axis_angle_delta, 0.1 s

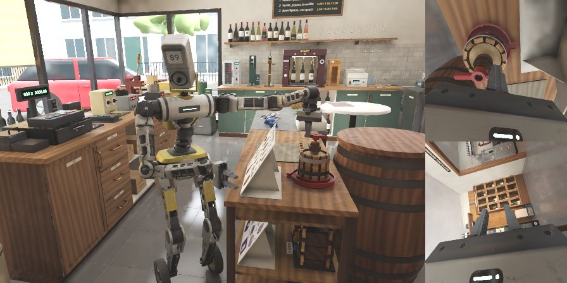R 565 11 144, 98 19 0, 0 1 -100, 35. L 451 494 253, 1 1 -100, -88 -48 -1, 0. Base. Camera 1538 -542 645, -87 41 -28, 43 90 -2

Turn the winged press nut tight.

right position: 0.0 0.0 0.0; rotation: 0.16 0.89 -0.43 0.1
left position: -2.4 3.5 -0.1; rotation: -0.80 0.59 0.11 0.5; gripper: 0.0
base: 0.0 0.0 0.0
